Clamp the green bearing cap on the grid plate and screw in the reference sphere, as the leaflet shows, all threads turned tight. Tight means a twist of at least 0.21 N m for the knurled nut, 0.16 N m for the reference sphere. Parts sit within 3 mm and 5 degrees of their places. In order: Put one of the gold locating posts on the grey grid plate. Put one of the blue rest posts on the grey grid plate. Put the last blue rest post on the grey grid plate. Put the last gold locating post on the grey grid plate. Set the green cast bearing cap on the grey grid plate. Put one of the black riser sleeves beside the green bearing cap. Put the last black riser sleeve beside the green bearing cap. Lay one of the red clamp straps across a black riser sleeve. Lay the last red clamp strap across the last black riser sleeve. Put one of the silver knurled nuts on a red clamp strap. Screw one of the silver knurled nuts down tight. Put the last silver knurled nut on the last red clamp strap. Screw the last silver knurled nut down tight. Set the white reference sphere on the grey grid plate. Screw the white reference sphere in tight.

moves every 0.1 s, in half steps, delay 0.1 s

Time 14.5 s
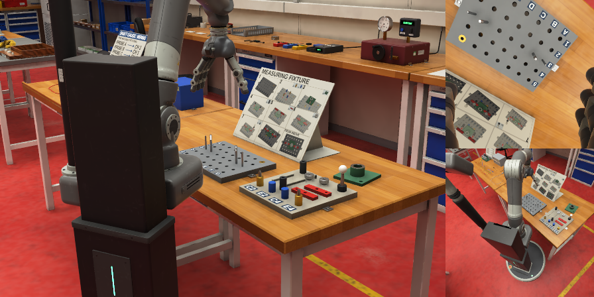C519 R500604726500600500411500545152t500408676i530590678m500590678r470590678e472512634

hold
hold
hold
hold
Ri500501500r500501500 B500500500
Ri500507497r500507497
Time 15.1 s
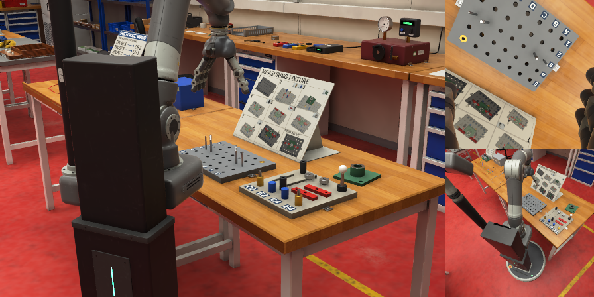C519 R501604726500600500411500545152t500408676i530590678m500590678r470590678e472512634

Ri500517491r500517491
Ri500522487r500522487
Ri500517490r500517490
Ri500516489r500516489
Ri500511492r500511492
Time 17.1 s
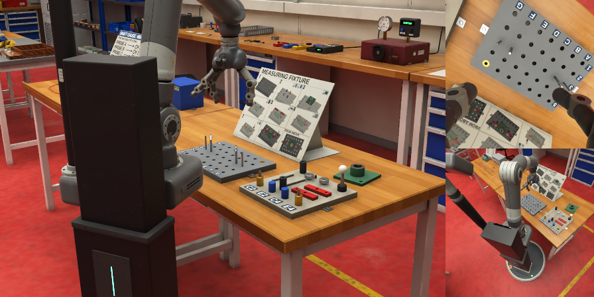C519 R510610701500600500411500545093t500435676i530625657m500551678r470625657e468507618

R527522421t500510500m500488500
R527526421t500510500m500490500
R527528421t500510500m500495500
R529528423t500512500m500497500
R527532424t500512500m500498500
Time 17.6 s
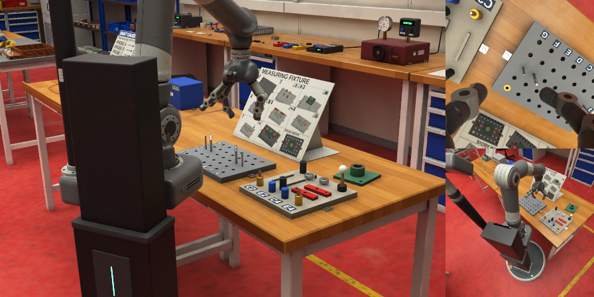C519 R518618676500600500411500545063t500449676i530625657m500535678r470625657e463504607

R525536425t500512500
R527540427t500502499m500495499
R525542431t500509498i500497503m500484496r500497503
R523550435t500502500i500499500m500498500r500499500
R520556441t500510499i500498502m500491498r500498502
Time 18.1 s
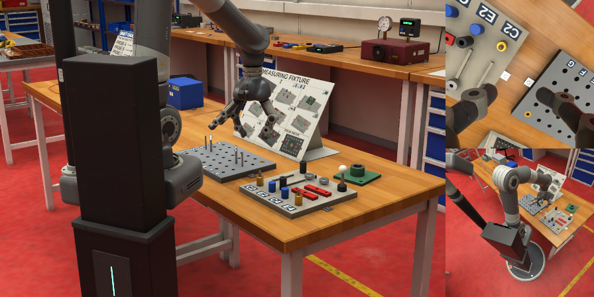C519 R525629656500600500411500545040t500462675i530624658m500525676r470624658e463504604

R516558452t500502501i500502498m500509502r500502498
R513558465
R509550479
R504540489i500503497r500503497
R500528494
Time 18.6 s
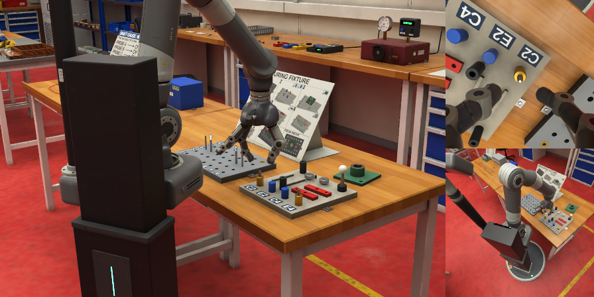C519 R529644646500600500411500545044t500465676i530622660m500532678r470622660e471505609

R499516498
R500506500
hold
hold
R500502500t500501500i500502498m500499500r500502498
R500518503t500505500m500495500
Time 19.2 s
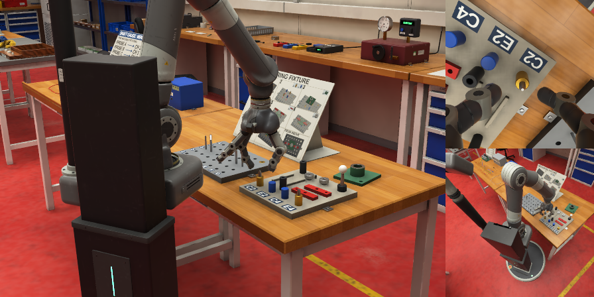C519 R529647646500600500411500545045t500465676i530622659m500533678r470622659e472506610

R498532504
R498540504t500505500i500503497m500495500
R500540503t500505500m500495500
R498532501t500505500m500495500
R500520500t500505500m500495500
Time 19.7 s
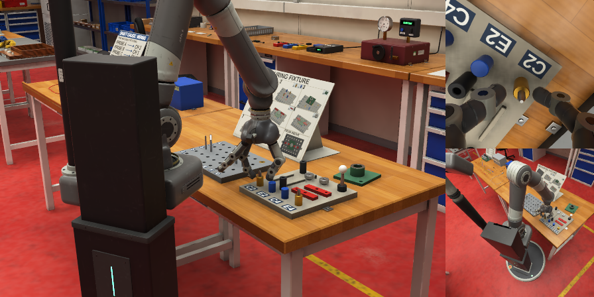C519 R529657647500600500411500545030t500472676i530621660m500525678r470621660e479508616

Rt500505500m500495500
Rt500505500m500495500
R500500500t500505500m500499500
Rt500505500m500501500
Rt500505500
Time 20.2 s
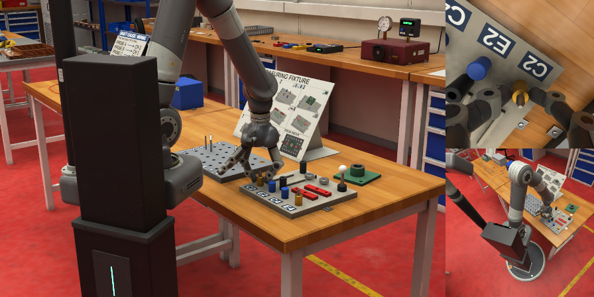C519 R529658647500600500411500545020t500479676i530621660m500522678r470621660e480509616

Rt500502499i500503497m500493498
R500496500t500507497i500500499m500483494r500499500
R500494500t500512494i500496503m500476490r500496503
R500490500t500514494i500494505m500477490r500493505
R500488500t500514494i500495504m500477491r500495504
R500486500i500496503r500497502
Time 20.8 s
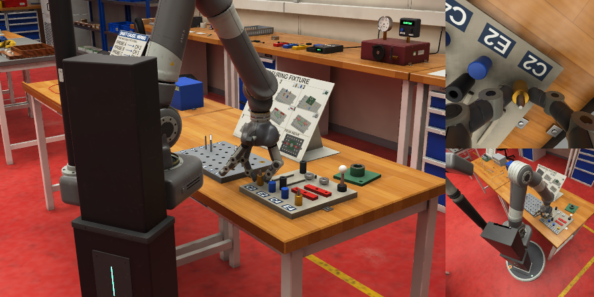C519 R529657647500600500411500545016t500480675i530613667m500519677r470611668e479508615

R500482500r500499501
R500482500i500497502
R498482501r500497502
R495476507r500498501
R490472516i500499501
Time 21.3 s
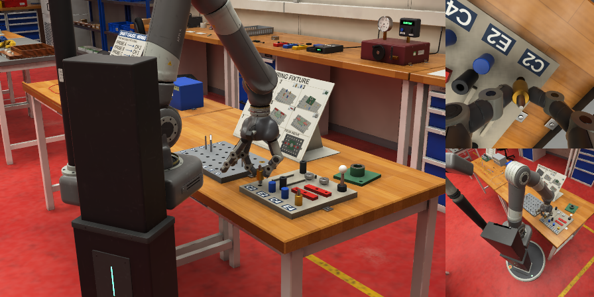C519 R529652647500600500411500545016t500480675i530608670m500519678r470608670e475507612

R477476541i500498501r500499501
R461484565i500499500r500496502
R448490590r500497502
R438494603
R435496609r500498501
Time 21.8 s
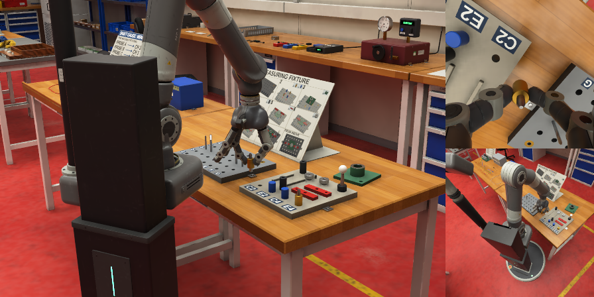C519 R521647661500600500411500545016t500480675i530602674m500519678r470604673e471506614

R434498610r500499500
R435500609
R435502609r500498501
R435506609r500496502
R437508607
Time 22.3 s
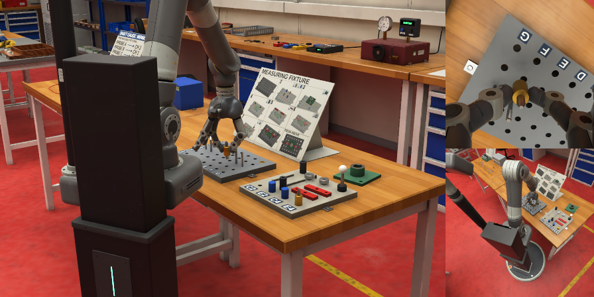C519 R503647691500600499411501545016t500480675i530602674m500519678r470603673e472510627

R443512594
R453514577r500498501
R469516550
R485516529
R496508511
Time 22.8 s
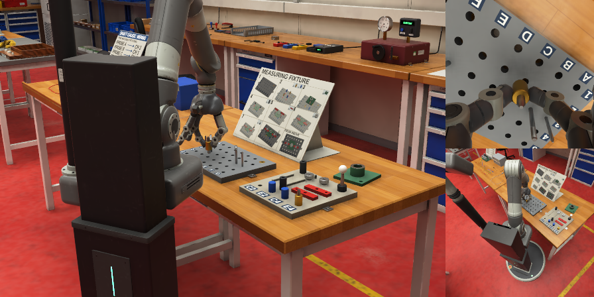C519 R488651714500600499411501545016t500480675i530602674m500519678r470598675e472516643

hold
hold
hold
R500504497501500502500
R500508497503500503500
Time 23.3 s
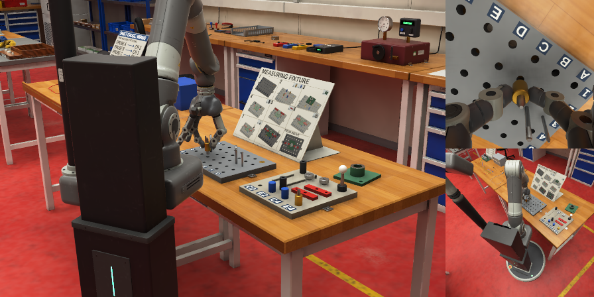C519 R488652716500600500411500545016t500480675i530602674m500519678r470598675e472517644

R502512499
R500516500
R499518498
R499516498
R500512500
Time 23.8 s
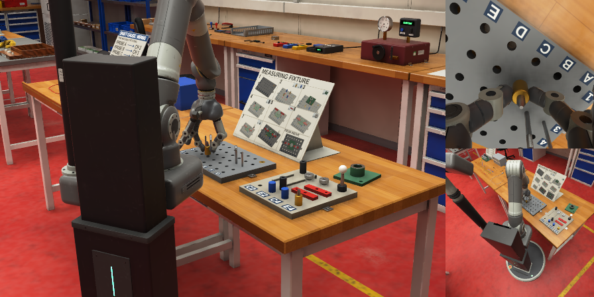C519 R488656715499600501411498545016t500480675i530602674m500519678r470598675e473518646

R500508500
R500504500
hold
hold
Rt500507498i500503498m500488496
R500496500t500501500i500501500m500499500
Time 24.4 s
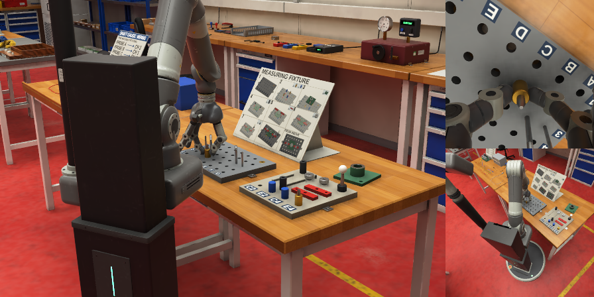C519 R488658716499600501411498545016t500480675i530602674m500519678r470598675e474519646

R500490500t500498500m500501500
R500482500t500497500i500501499m500502500
R502464499t500496499m500503499
R503448495t500492500i500507496m500507500r500508496
R511442480500504500500t500488500i500515490m500511500r500516491
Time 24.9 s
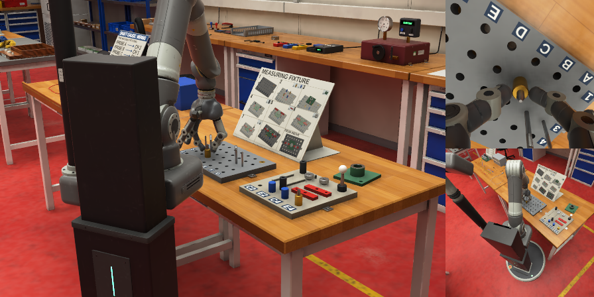C519 R488652715499600501411498545023t500476675i530602674m500523678r470598675e472516642

R523446459498510501500i500517488r500515490
R540458434498522501500t500493500i500514489r500511492
R555470413500532500500r500510492
R560480404500536500500i500505495r500510492
R559490399497538500500
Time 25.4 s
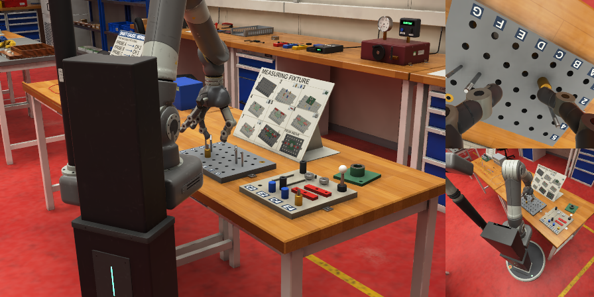C519 R498640699499600502421498561045t500465676i530619662m500533678r470618662e469508624

R560498398497540500500r500504496
R561504400497540500500i500503497r500502498
R561506400497538500500i500503497
R561510400497538500500i500503497
R560512401497540500500i500504497
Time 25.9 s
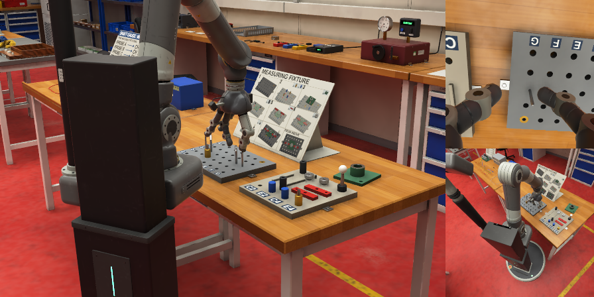C519 R513640674499600502446498584045t500465676i530617663m500533678r470624657e467506614

R560514401497540500500
R561518400497538497500
R558520402497536497500i500505496
R552522413497530500500i500505496
R544522428497524500500
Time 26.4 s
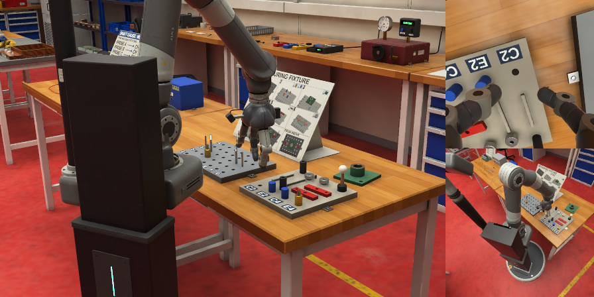C519 R529644646500600501480499598045t500465676i530621660m500533678r470624657e470505609

R531520453499514498500
R518516472499506498500i500502498
R508508488
hold
hold
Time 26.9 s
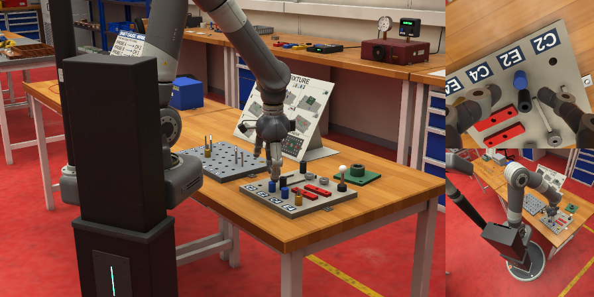C519 R537649634500600501493499600045t500465676i530623659m500533678r470624657e475506610

hold
R500516500t500504500i500502498m500495500
R497530500
R497536500t500504500m500495500
R500534500t500504500m500495500
